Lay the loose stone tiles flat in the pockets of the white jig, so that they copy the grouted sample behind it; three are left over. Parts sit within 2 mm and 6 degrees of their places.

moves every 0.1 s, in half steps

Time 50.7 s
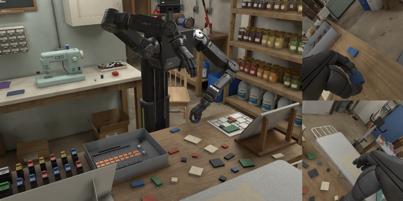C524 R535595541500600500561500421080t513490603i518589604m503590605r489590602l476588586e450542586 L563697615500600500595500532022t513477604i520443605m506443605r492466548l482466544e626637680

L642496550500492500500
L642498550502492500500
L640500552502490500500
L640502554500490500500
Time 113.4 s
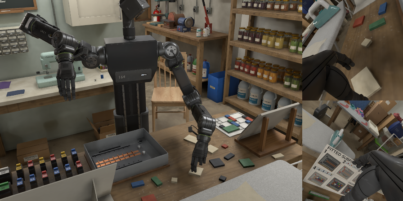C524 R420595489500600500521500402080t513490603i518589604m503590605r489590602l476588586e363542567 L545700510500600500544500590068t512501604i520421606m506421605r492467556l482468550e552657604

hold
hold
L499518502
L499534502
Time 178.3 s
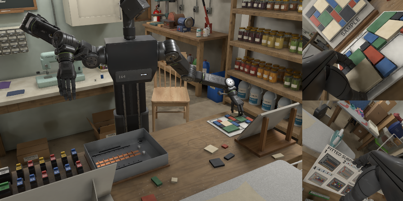C524 R421595490500600500521500402080t513490603i518589604m503590605r489590602l476588586e363542566 L632704647505599488458513590055t513495605i520427606m506427605r491465547l482465542e554638666

Lt500503500i500497500m500496500
Lr500501502l500501501
Lr500501505l500502504
Li500499500r500501504l500501503
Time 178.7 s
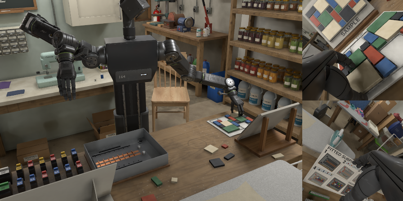C524 R420595490500600500521500402080t513490603i518589604m503590605r489590602l476588586e363542566 L632704647505599488458513590061t513497605i520424606m506424605r491466549l482466544e554638666

Ll501501505
Lr500500502
Ll501501503
Lr500500502
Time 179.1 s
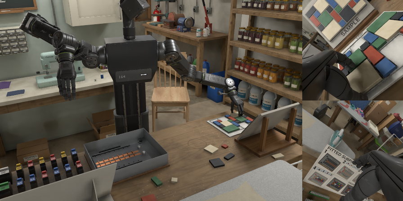C524 R420595490500600500521500402080t513490603i518589604m503590605r489590602l476588586e363542566 L632704647505599488458513590061t513498605i520424606m506424605r492467554l482467549e554638666

Lr500500502l500500501
hold
L500498500r500500502l500500501
L500488500
L497476497500502500500
L486464481502508499500
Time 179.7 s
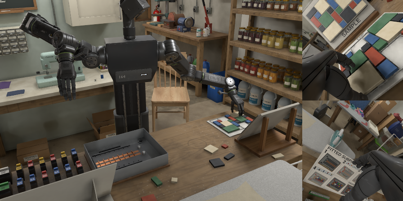C524 R421595489500600500521500402080t513490603i518589604m503590605r489590602l476588586e363542566 L632702647505599488458513590061t513498605i520424606m506424605r492467556l482467550e554637667

L470460461502518499500t500503500i500497500m500497500
L450462429502530499500
L434468402502540501500e475492522
L421474385502548501500
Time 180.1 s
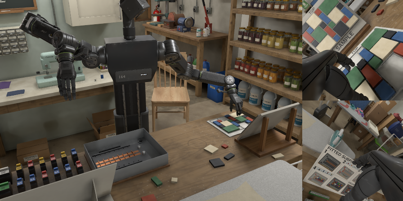C524 R420595490500600500521500402080t513490603i518589604m503590605r489590602l476588586e363542566 L625696636504599490472511596067t513501605i520421606m506421605r492467556l482467550e550636671

L416482374505552503500
L413486371502552501500
L413490371502554501500
L411494372502554501500
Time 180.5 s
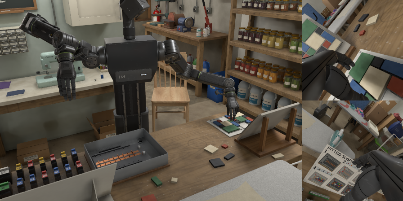C524 R420595489500600500521500402080t513490603i518589604m503590605r489590602l476588586e363542566 L612694616501600492500508600067t513501605i520421606m506421605r492467556l482467550e549636672

L411496372504554501500
L412496369504554501500
L413498371504552501500
L413500371504552499500
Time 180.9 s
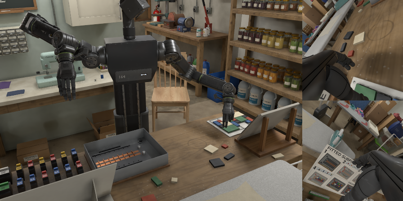C524 R420595489500600500521500402080t513490603i518589604m503590605r489590602l476588586e363542566 L599694596499600495528505596067t513501605i520421606m506421605r492467556l482467550e553637668

L413502371504552499500
L413504371502554499500
L413506371502554499500e572502423
L414510373504554499500e579496413
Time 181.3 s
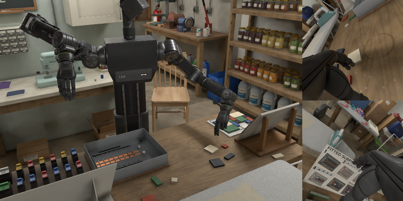C524 R420595489500600500521500402080t513490603i518589604m503590605r489590602l476588586e363542566 L585695575499600498554503584067t513501605i520421606m506421605r492467556l482467550e562639658

L417512376503552497500e574498402
L425516391503546497500
L438516408501538498500
L454518434499528498500
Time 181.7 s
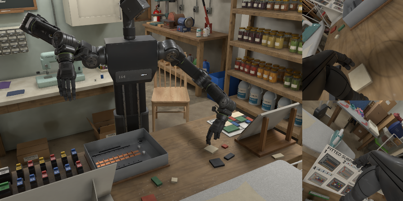C524 R421595489500600500521500402080t513490603i518589604m503590605r489590602l476588586e363542566 L574698558500600500573500569067t513501605i520421606m506421605r492467556l482467550e572640643

L471516456499520498500
L483512478
hold
hold
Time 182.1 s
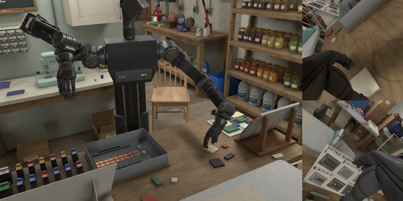C524 R420595489500600500521500402080t513490603i518589604m503590605r489590602l476588586e363542567 L571700554501600500577499564067t513501605i520421606m506421605r492467556l482467550e572642637

hold
hold
L502518499499498502500
L504534499499496502500
L504542501
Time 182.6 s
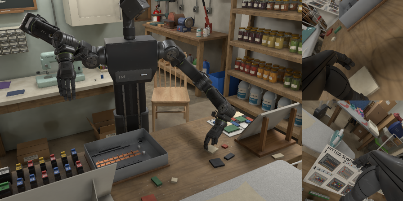C524 R420595489500600500521500402080t513490603i518589604m503590605r489590602l476588586e363542567 L571703554499600500576500564067t513501605i520421606m506421605r492467556l482467550e572643636

L502536501t500498500i500501500m500503500
L501524502t500493500i500507500m500508500
Lt500489500i500510500m500511500
L499506502i500509500m500505500
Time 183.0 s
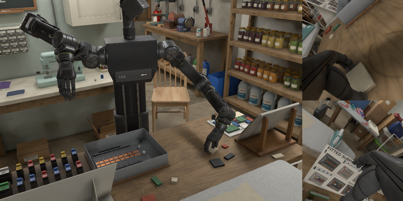C524 R420595489500600500521500402080t513490603i518589604m503590605r489590602l476588586e363542567 L571707554499600500576501565054t513494605i520428606m506428605r492467556l482467550e570644635

Lt500502500i500498500m499500500
Lt500497500i499500500m500502500r500500499l500500499
Lt500491500i499503500m500505499r500500498l500500498
Lt501486499i500506500m500508499r500500497l501500498
Ll501500498
L501496502t501487499i500506499m500508499r500500498l501499498
L501488502r500500498
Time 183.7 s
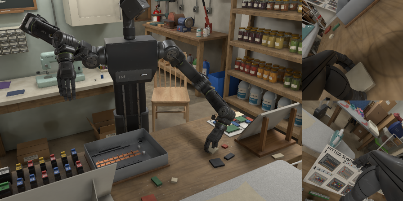C524 R420595489500600500521500402080t513490603i518589604m503590605r489590602l476588586e363542567 L572707554500600500576501565052t513493605i520428606m505428605r492467553l483467548e570645635

L504476505500498500500t500487499r500500498l500500498
L515468516500490500500r500500498l500500498
L530464533502480499500
L552464552501468498500r500500498l500500498
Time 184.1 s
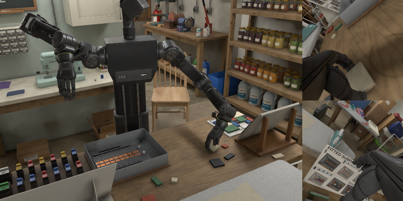C524 R420595489500600500521500402080t513490603i518589604m503590605r489590602l476588586e363542567 L573703556500600500573500568052t513493605i520428605m506429605r492467550l482467545e571643638

L567468566503458497500
L578474575503452497500
L583478580503450497500r500499499l500499499
L586482581503450497500
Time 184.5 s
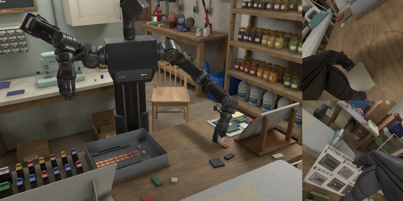C524 R420595489500600500521500402080t513490603i518589604m503590605r489590602l476588586e363542567 L585699566501600501555499583052t513493605i520428605m506429605r492467549l482467544e570638649

L586486583505450496500
L586490583506448498500
L587492585506448498500t501487499r500499499l500499499
L587494585506448498500
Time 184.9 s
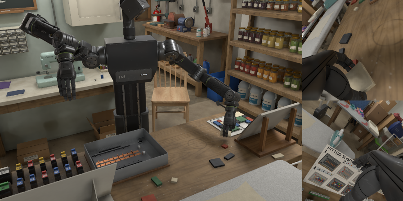C524 R420595489500600500521500402080t513490603i518589604m503590605r489590602l476588586e363542566 L598697579501600504531496595052t513493605i520428605m506429605r492466548l482466543e567635658

L587494585506448498500
L585496586506448498500
L587498585506448498500r499499499
L586500583504448499500
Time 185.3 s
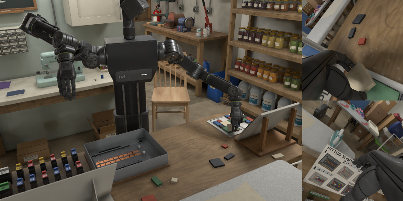C524 R421595489500600500521500402080t513490603i518589604m503590605r489590602l476588586e363542566 L612696592499600507503493600052t513493605i520428605m506429605r492465547l482465542e564633662

L586502583504448499500
L586504583504448499500
L584506582506450498500
L575510574506454498500
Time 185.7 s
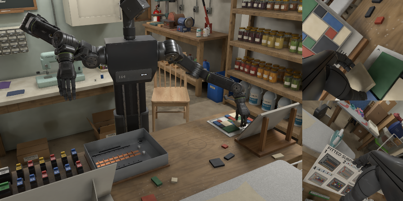C524 R421595489500600500521500402080t513490603i518589604m503590605r489590602l476588586e363542566 L625697605497600508476491597052t513493605i520428605m506429605r491464547l482465542e564633664

L564512563504460501500
L547514547504470501500
L532514532502480499500
hold
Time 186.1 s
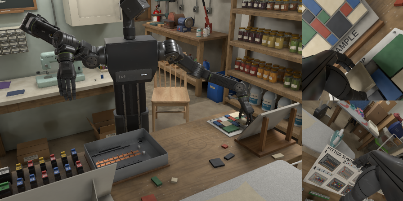C524 R421595489500600500521500402080t513490603i518589604m503590605r489590602l476588586e363542566 L634699614495599510459489590052t513493605i520428605m506429605r491464547l482465542e565633662

L507506509
hold
hold
hold
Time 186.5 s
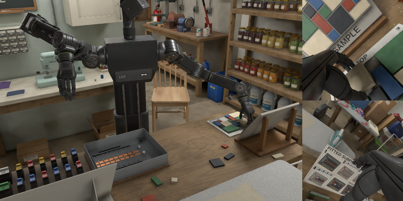C524 R421595489500600500521500402080t513490603i518589604m503590605r489590602l476588586e363542566 L635700615495599510457489590052t513493605i520428605m506429605r491464547l482465542e565633662

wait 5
L500504500
L499510498502500501500
L499514498
L499514498
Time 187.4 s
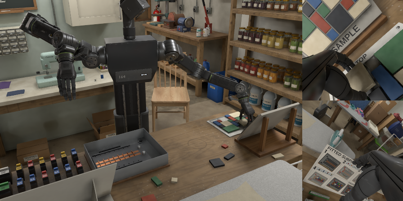C524 R421595489500600500521500402080t513490603i518589604m503590605r489590602l476588586e363542566 L635701614495599510457488589052t513493605i520428605m506429605r491464547l482465542e565634661

L500512500
Lt500490499i500504500m499506499
L499504502t500497500i500501500m500502500
Lt500501500i500499500m500499500
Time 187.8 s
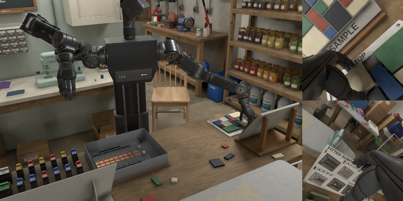C524 R421595489500600500521500402080t513490603i518589604m503590605r489590602l476588586e363542566 L635703614495599511457488589053t513494604i520428605m505429605r491464547l482465542e566634660

Lt500501500i500499500
L498498501t500501500i500498500m500498500
Lt500502500i500497500m500497500
Lt500503500i500496500m500496500
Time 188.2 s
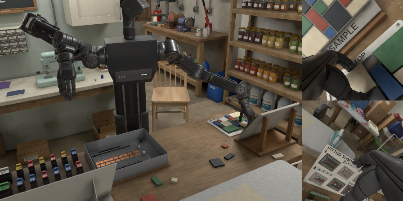C524 R421595489500600500521500402080t513490603i518589604m503590605r489590602l476588586e363542566 L635703614495599511457488589057t513496605i520426605m506426605r491464547l482465542e566634660

Lr500500501l500501501
Lr500502505l500502504
Lr500501504l501503504
Lr500501506l501501505
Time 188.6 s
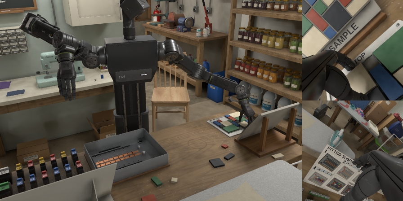C524 R421595489500600500521500402080t513490603i518589604m503590605r489590602l476588586e363542566 L635703614495599511457488589062t513498605i520423605m506423605r491466550l482467546e566634660

hold
Lr500500504
Ll500500502
hold
hold
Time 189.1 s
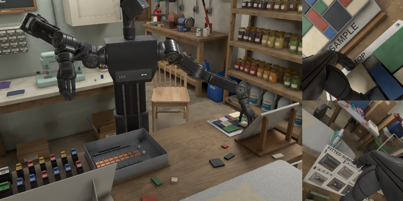C524 R421595489500600500521500402080t513490603i518589604m503590605r489590602l476588586e363542566 L635703614495599511457488589062t513498604i520423605m506423605r491466555l482467550e566634660

L498488501
L495478504
L476470511
L449470517498502499500t499503500i500498500m500498500
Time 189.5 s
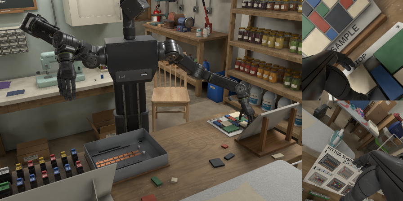C524 R421595489500600500521500402080t513490603i518589604m503590605r489590602l476588586e363542566 L635701614495599511457488589062t513498604i520423605m506423605r491466556l482467550e565633662

L414470506498504499500i500497500m500497500
L390468486496506499500
L381472455496506499500t500501500
L383476427496506499500
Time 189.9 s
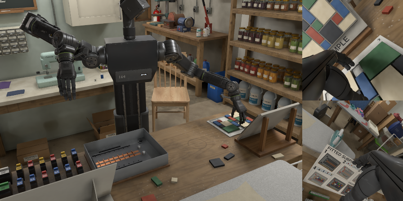C524 R420595490500600500521500402080t513490603i518589604m503590605r489590602l476588586e363542566 L620696613496599510459490591068t512501604i520420605m506421605r491466556l482467550e555633671

L391482404496506499500
L400486391496508499500
L409490380494508500500
L417492376494508500500
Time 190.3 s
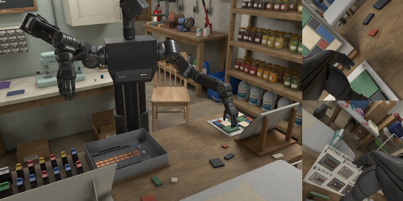C524 R420595489500600500521500402080t513490603i518589604m503590605r489590602l476588586e363542566 L605694597498600508462492592068t512501604i520420605m506420605r491466556l482467550e550636671

L422494373494508500500
L426494372496508499500
L429496370496508499500
L433498367496506499500
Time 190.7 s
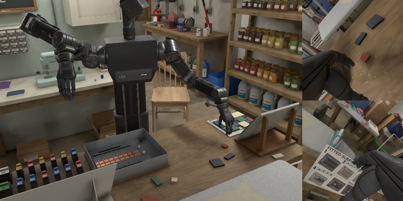C524 R420595489500600500521500402080t513490603i518589604m503590605r489590602l476588586e363542566 L593694577498600506466494594068t512501604i520420605m506420605r491466556l482467550e552643662

L437502366494506500500
L438502366494506500500
L440504365494508500500
L442506365496508499500e495548387
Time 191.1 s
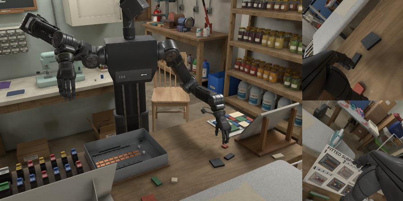C524 R420595489500600500521500402080t513490603i518589604m503590605r489590602l476588586e363542566 L583695556499600504469496595068t512501604i520420605m506420605r491466556l482467550e554652647

L444508364495508497500
L447512367495508497500
L453516380
L461518399496506499500
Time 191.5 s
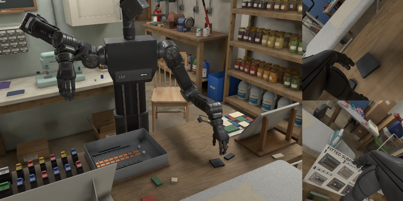C524 R420595489500600500521500402080t513490603i518589604m503590605r489590602l476588586e363542567 L575697535500600502473498596068t512501604i520420605m506420605r491466556l482467550e552658629

L473518429
L483518455
L491512476
hold
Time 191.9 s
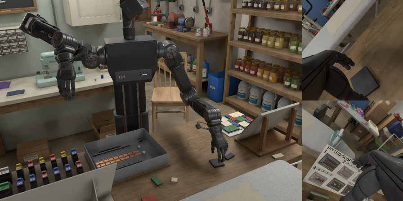C524 R420595489500600500521500402080t513490603i518589604m503590605r489590602l476588586e363542567 L572699525500600501474499597068t512501604i520420605m506420605r491466556l482467550e550659620

L498502499
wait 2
L501500502
hold
L505512503498500501500
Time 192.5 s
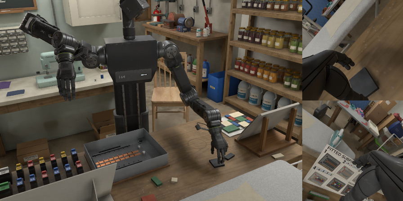C524 R420595489500600500521500402080t513490603i518589604m503590605r489590602l476588586e363542567 L571700525500600501474499597068t512501604i520420605m506420605r491466556l482467550e550659620

L509522502
L509530502
L507530502
L502526501
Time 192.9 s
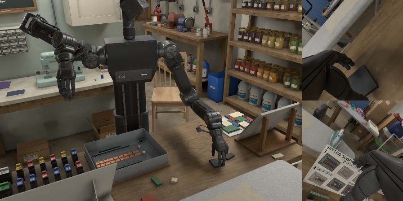C524 R420595489500600500521500402080t513490603i518589604m503590605r489590602l476588586e363542567 L572704525500600500475500597068t512501604i520420605m506420605r491466556l482467550e550659620

L501520502t500497500i500504500m500503500
L499514502t500492500i500509500m500508500
L499510502t500496500i500501500m500501500
Lt500494500i500503500m500503500r500500499l501500499
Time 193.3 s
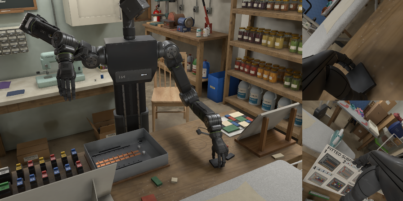C524 R420595489500600500521500402080t513490603i518589604m503590605r489590602l476588586e363542567 L573707525500600500474500597058t513496605i520426605m506425605r491466556l482467550e549660620

Lt500498500i500503500m500502500r500501500l501500500
Lt500495500i500505500m500505500
Lt500501500i500501500m500505500
L501498502t500499500i500501500m500501500
Lt500494500i499504500m500502500r500500499
Lt501487499i499506500m500504499r500500498l500500498
Lt501484499i499507500m500506499r500500497
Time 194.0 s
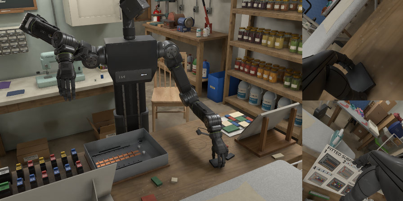C524 R420595489500600500521500402080t513490603i518589604m503590605r489590602l476588586e363542567 L572707525500600500474500597053t513493604i520428605m506428605r491467554l482467549e549660620

Lt501486499l501500498
L502498501t500485499i500509500m500508499r500500498l501500498
Lr500500498
Lr500500498l500500498
hold
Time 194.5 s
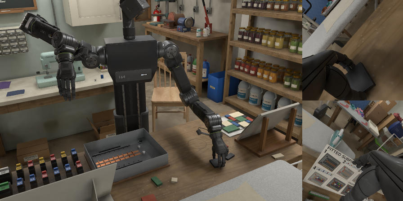C524 R420595489500600500521500402080t513490603i518589604m503590605r489590602l476588586e363542567 L573707525500600500474500597052t512493604i520429605m506428605r492467551l482467546e550660619

Lt501485499m499507499r500500498l500500498
hold
hold
L499488504r500499498l500499499
L502478508
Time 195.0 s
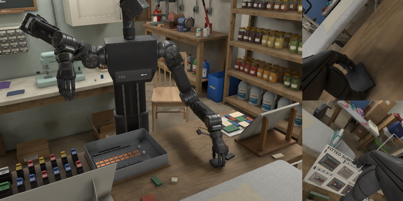C524 R420595489500600500521500402080t513490603i518589604m503590605r489590602l476588586e363542567 L573706525500600500474500597052t512493604i520429605m505428605r492466549l482467544e550660620

L512468526498498499500
L523464550
L538466581498496499500
L549468607496496499500
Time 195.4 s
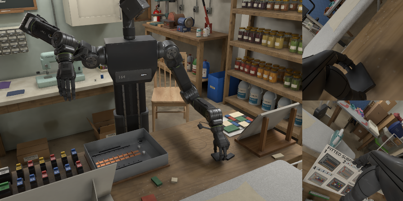C524 R420595489500600500521500402080t513490603i518589604m503590605r489590602l476588586e363542567 L577701533500600499473501596052t512493604i520429605m505428605r492466548l482466544e551658626

L558474623496494499500
L560478630496494499500
L562482634498494499500
L562486634498494499500e499450611
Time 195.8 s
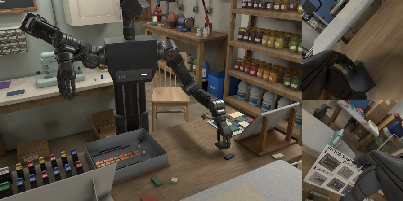C524 R420595489500600500521500402080t513490603i518589604m503590605r489590602l476588586e363542567 L586698553501600496470504595052t512493604i520429605m505428605r492466548l482466544e554652644

L560488635498492499500e493446606
L560492637496492499500e490442603
L558492637495492497500
L558494637
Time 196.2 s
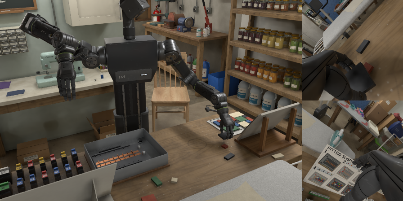C524 R420595489500600500521500402080t513490603i518589604m503590605r489590602l476588586e363542566 L595697573502600494466507594052t512493604i520429605m505428605r492466548l482466544e553644661

L556494638497494497500
L554496638497492497500e484432573
L553496641497492497500e463458559
L551498641498492499500e440490538
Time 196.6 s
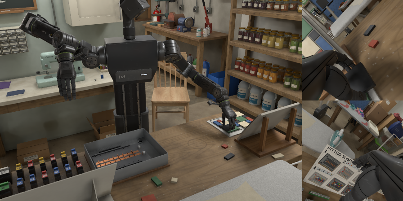C524 R421595489500600500521500402080t513490603i518589604m503590605r489590602l476588586e363542566 L604696595503600492463509593052t512493604i520429605m505428605r492466548l482466544e550633673

L547500642496492499500e427516521
L541502642496492499500e434516515
L535506644495494497500
L526510642497494497500t502485499r500499499l500499499
